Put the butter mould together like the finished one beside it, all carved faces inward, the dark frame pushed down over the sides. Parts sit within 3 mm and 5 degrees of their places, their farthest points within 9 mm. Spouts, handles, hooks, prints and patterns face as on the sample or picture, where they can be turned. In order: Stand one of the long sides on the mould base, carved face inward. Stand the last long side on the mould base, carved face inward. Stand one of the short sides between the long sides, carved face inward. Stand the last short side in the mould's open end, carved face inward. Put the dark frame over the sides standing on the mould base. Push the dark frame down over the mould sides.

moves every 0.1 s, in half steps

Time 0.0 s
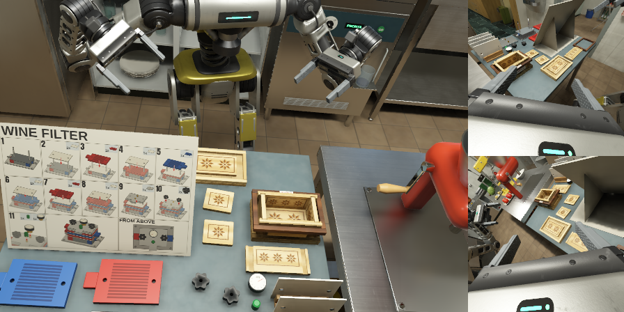C549 R465653444577547456438537430110e404687503 L572662455430539441443518580110e616701526

hold
Le514490513
Le536474532
Le547462543
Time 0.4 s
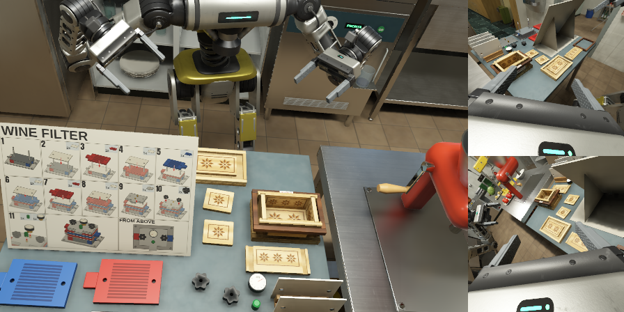C549 R465653444577547456438537430110e404687503 L572662455430539440443518580110e620699529

Le549456543
Le546452541
Le542448540
Le540444539
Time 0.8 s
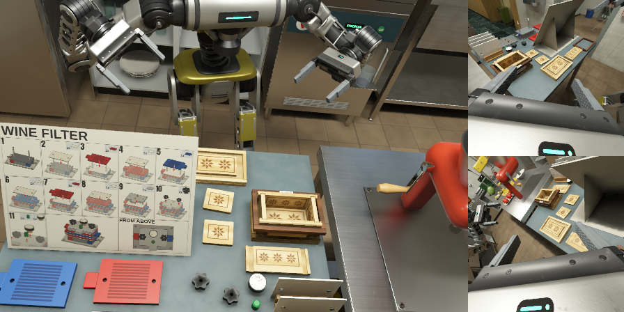C549 R465653444577547456438537430110e404687503 L572662455430540441443518580110e630688538

Le537440536
Le531440531
Le520460519
hold
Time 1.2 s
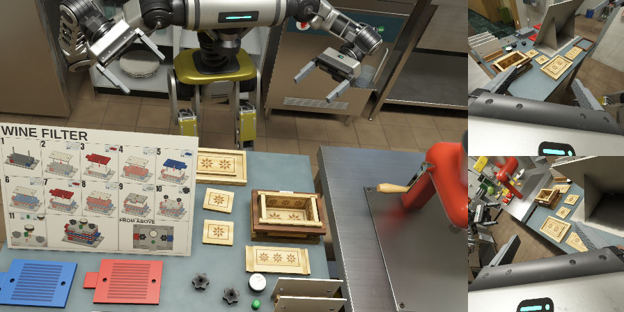C549 R465653444577547456438537430110e404687503 L572662455430539441443518580110e637676545

hold
hold
B500500498
B502500489
B504500475
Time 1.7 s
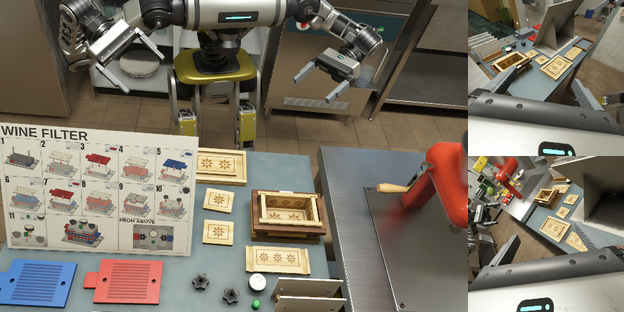C549 R465653444577547456438536431110e403687505 L572662455430539441443518580110e637676543

B506500461
R498500501 L498500499 B507500450
B508499440
B510499433
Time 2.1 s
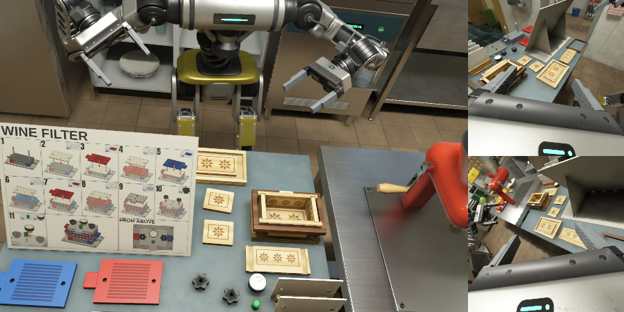C549 R453653450569547444428536441110e401687518 L560662443421539453456518588110e638676521

B511499429
B510500429
B510500431
B509499437
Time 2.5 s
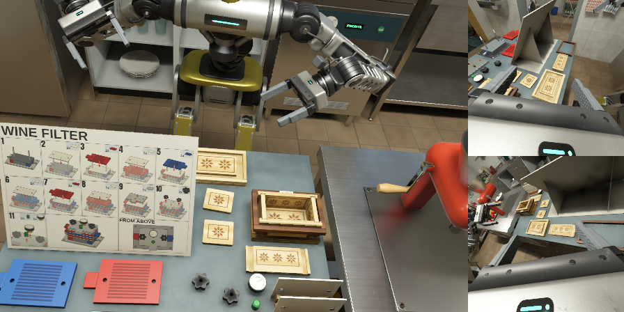C549 R438653459557547432418537456110e402687539 L542662432414539469474518595110e634676490

B508499445
B506500456
B504500469
B502500483
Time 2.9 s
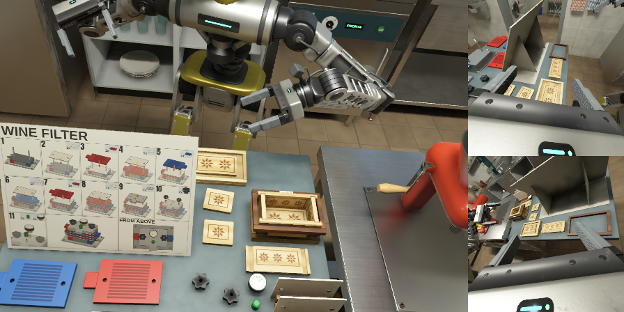C549 R428653469545547424412537470110e404687551 L527662426410539483489518598110e627676471

L502500499
R501500498
hold
R500500500
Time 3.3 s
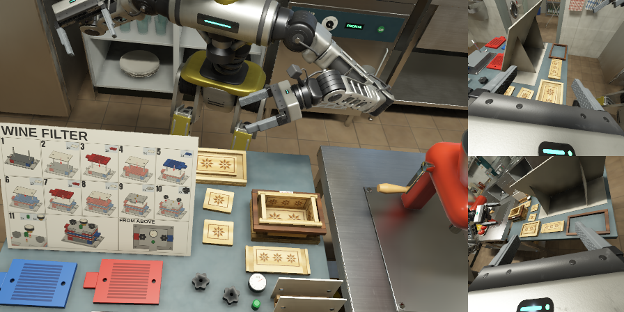C549 R428653469544547423411537471110e404687552 L526662425409539484491518598110e627676470

hold
hold
hold
R505502495499496502500 L506496490501500498465
R510506491497492505460 L513494478502500493500
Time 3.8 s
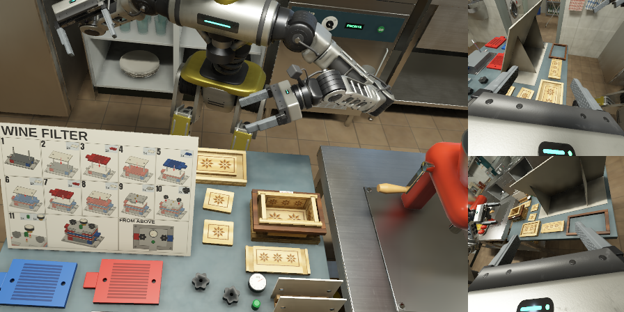C549 R428653469545547424412536470110e404687552 L526662424410540484491518598090e627675469

R516512483494488510460 L524494460505500486500
R522516475491482513460 L534496443505500482500
R529518469488478518461 L545500428508502477500
R534520466487474520500 L552508417509502473500
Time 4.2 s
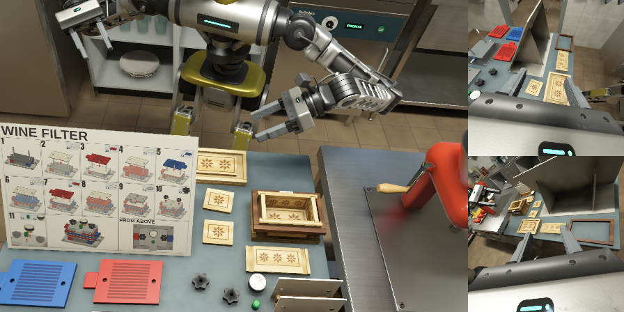C549 R433656464550547427413525457039e403686550 L533661413416552487494514599075e627667461

R536522465487472520500 L554518415509500471500
R534524466487472520500 L554526415509500471500
R534524466487474520500 L554532415509502471500
R534524464487474520500 L552538417507502473500
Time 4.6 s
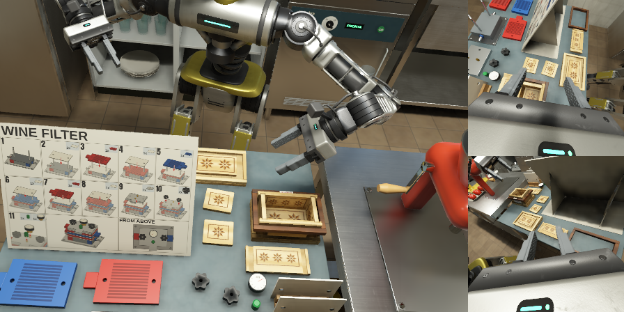C549 R441662456557548434422506437038e398682546 L545666394429570493498508600075e619665449

R534522464487472520500 L550542418507500473500
R534522466487472520500 L551546420507500473500
R534524466487474520500 L551552422507500473500
R534522464487474520500 L549556422507500473500
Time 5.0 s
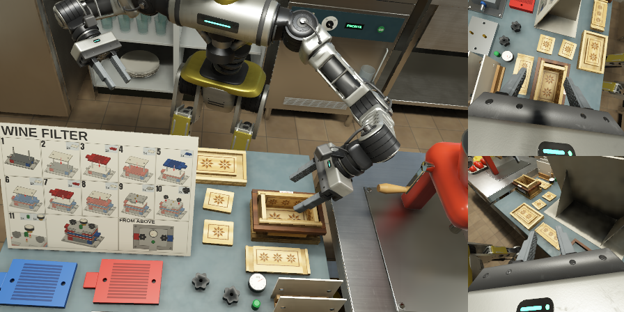C549 R449667448563552441438488423038e391673539 L557676376445583499500501600075e609662438

R534522464487472520500 L548560425505500474500
R530524465486474518500 L545564428504500476500
R527520470488476518500 L538562440505500480500
R526516474490480515500 L530556450504500482500
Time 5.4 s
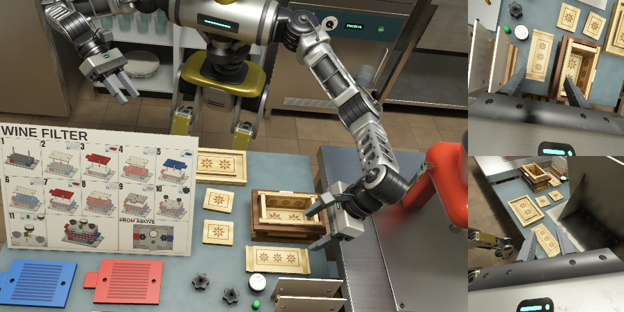C549 R456672441566556449457472414038e387668528 L567690362460591504501496600075e597656429

R520512482492486510500 L522542465501500487500
R511508489496490507500 L513528480500500492500
R505504495 L508516490
hold
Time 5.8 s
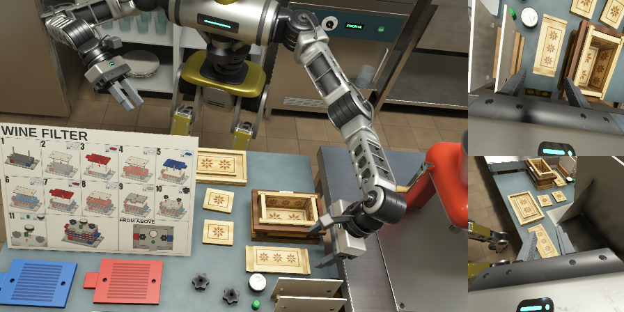C549 R459674438566558452466466412038e389672521 L570696357466594506501494600075e590653425

hold
hold
L498506499
L494512500
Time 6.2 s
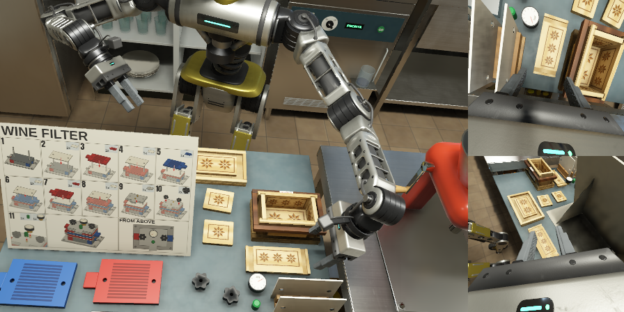C549 R459674438566558452466466412038e389672521 L570697356466594505500495600075e589653425

L490522501
L486532502
L484542502
L482544503
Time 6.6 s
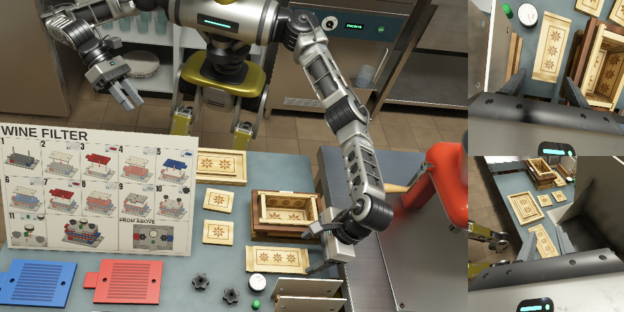C549 R459674438566558452466466412038e389672521 L567703357466594505500495600075e589657426

L482542503
L484540502
L486536502
L488530501
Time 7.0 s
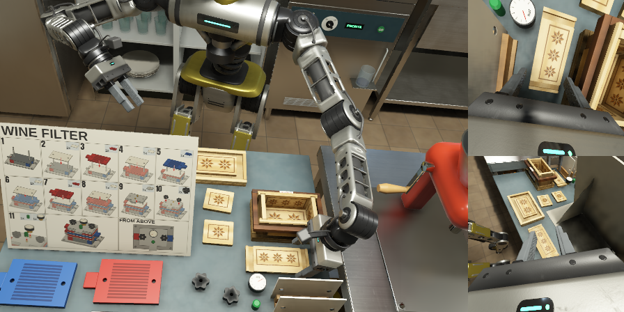C549 R459674438566558452466466412038e389672521 L563713357466594505500495600075e588662426

L492524500
L494518502
L494512502
L496508501
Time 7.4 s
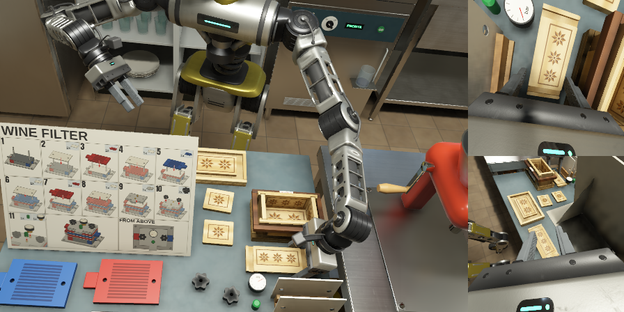C549 R459674438566558452466466412038e389672521 L562717357466594505500495600075e587663427

hold
hold
L500498500500500500460
L500500500500500500460
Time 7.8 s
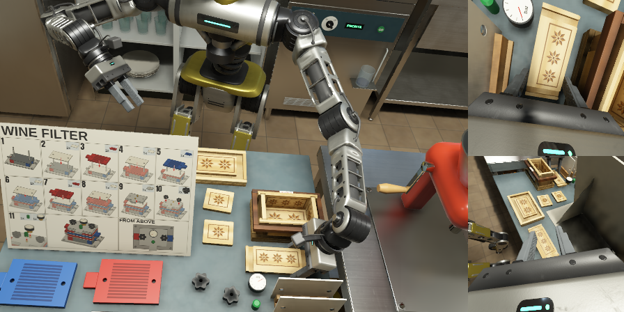C549 R459674438566558452466466412038e389672521 L562717358466594505500495600066e587664427

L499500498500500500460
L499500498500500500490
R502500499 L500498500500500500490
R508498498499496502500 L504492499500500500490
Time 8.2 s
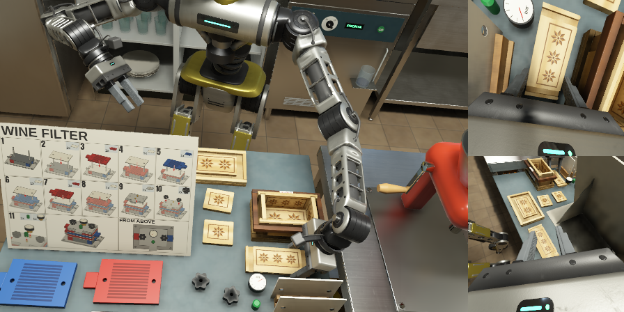C549 R459674438566558452467466412038e389672521 L562717358466594505500495600065e587663426

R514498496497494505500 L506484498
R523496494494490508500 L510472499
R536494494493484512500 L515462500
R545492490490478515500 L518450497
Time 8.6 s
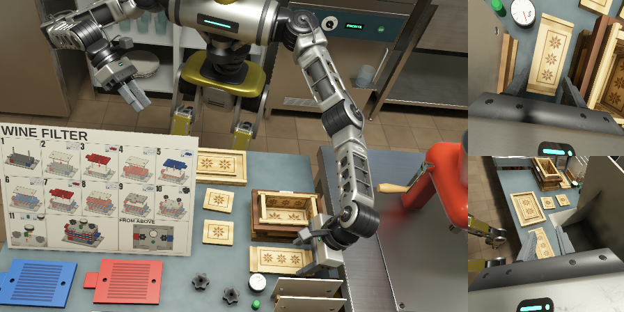C549 R464673437566560455476461411038e391674513 L564711357466594505501495600067e588661426

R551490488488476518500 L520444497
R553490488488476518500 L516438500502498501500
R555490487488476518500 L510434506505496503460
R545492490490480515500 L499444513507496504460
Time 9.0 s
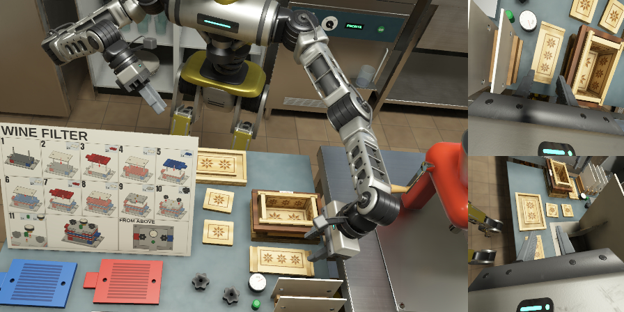C549 R477671434565566463501450413038e396676496 L567696358464593506499493600029e590655426

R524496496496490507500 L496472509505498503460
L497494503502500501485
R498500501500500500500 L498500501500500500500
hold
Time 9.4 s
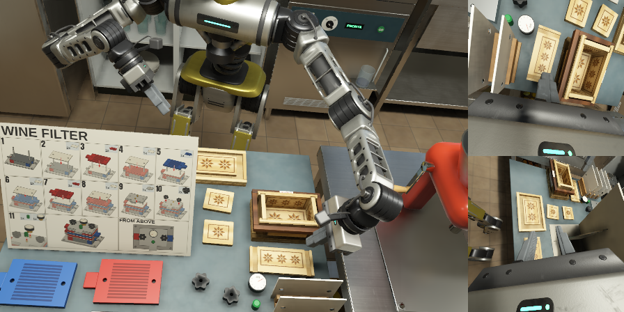C549 R479671434565567464504449414038e398675492 L567694359464593508498491600000e590653425

hold
L500500500500500500540
L502504499498500501540
L506508498496502499540
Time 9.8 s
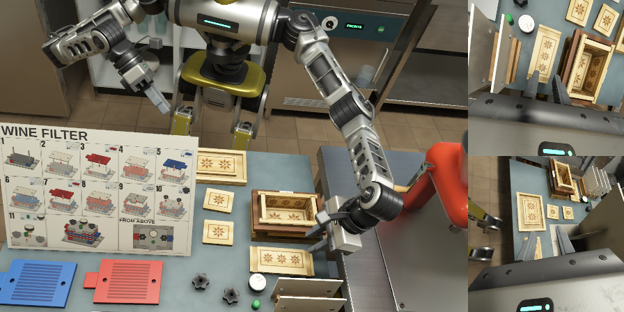C549 R479671434565567464504449414038e398675492 L567694358463593507498492600040e591654426

L511516495493504498540
L515522494493504498535
L511530493491504498500
L507536494491504498500
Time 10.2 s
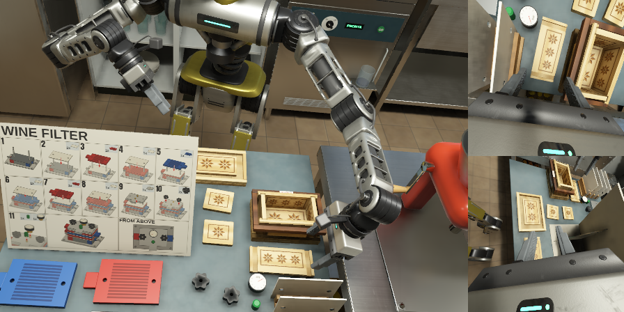C549 R479671434565567464504449414038e398675492 L569700357465594502501498600075e593656427

L497542497
L489546499498502499500
L485546500
L485542500
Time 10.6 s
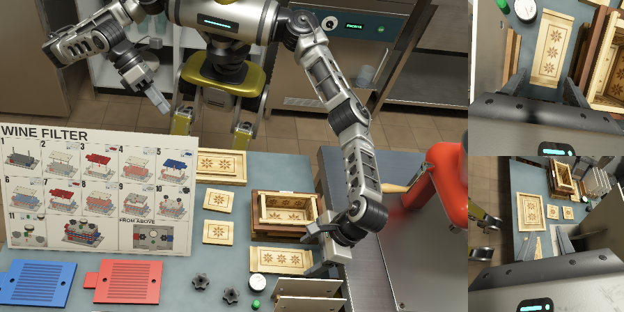C549 R479671434565567464504449414038e398675492 L568709357466594501503500600075e593661428

L487536499
L490532501
L492524500
L492518500
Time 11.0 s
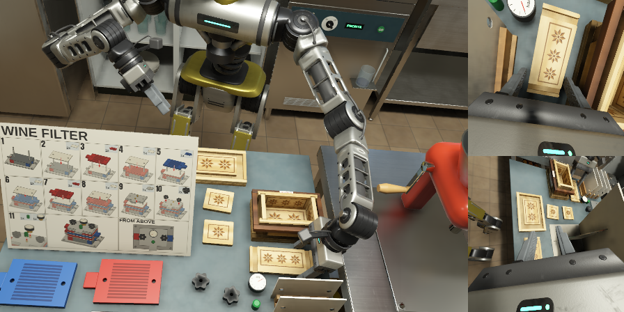C549 R479671434565567464504449414038e398675492 L565716357466594501503500600075e591664428

L494514500
L498508501
L500504500
hold
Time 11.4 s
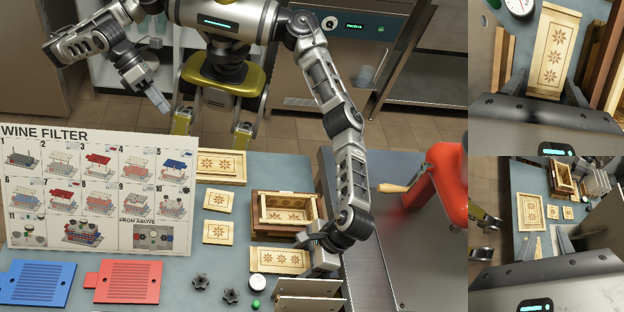C549 R479671434565567464504449414038e398675492 L564718357466594501503500600075e590665428

hold
L500498500500500500460
L500498500500500500460
L500500500500500500460
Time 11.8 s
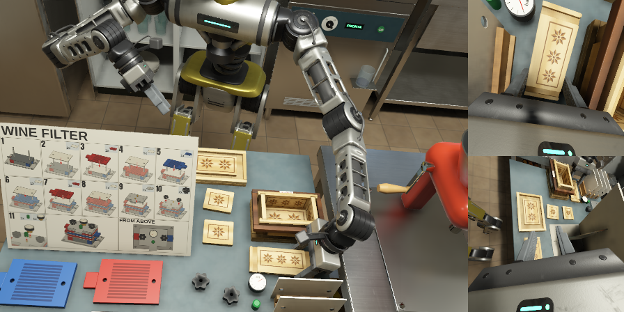C549 R479671434565567464504449414038e398675492 L564718357466594501503500600065e590664428

L500500500500500500490
L500500500500500500490
L500500500500500500490
L500498500
L502496499
L502492499
L504486501
L506480500
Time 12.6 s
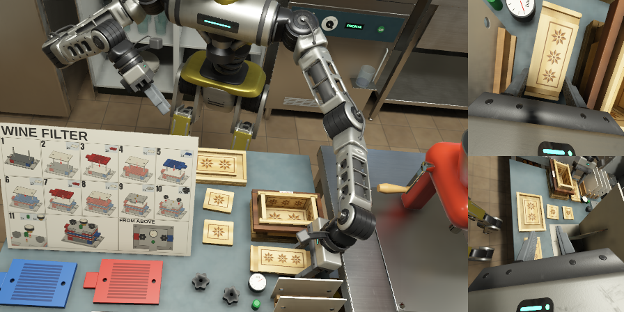C549 R479671434565567464504449414038e398675492 L565717357466594501503500600065e591664428

L510474499
L510472499
L508476500
L506480500
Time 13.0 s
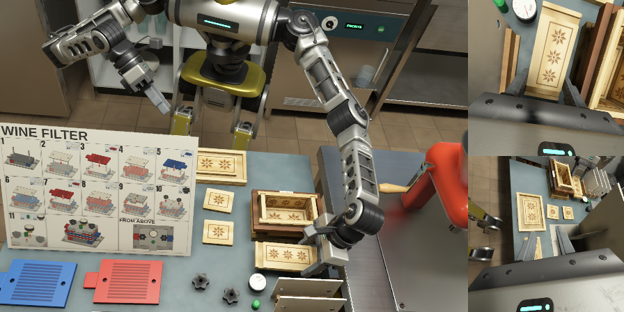C549 R479671434565567464504449414038e398675492 L567711357466594501503500600065e592662428

L506484500
L504490499
L502496499
L500498500
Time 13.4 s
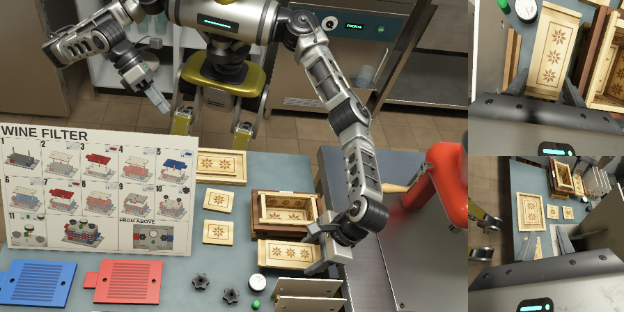C549 R479671434565567464504449414038e398675492 L568708357466594501503500600065e593661428

hold
hold
L502492499
L504482501
L509470502
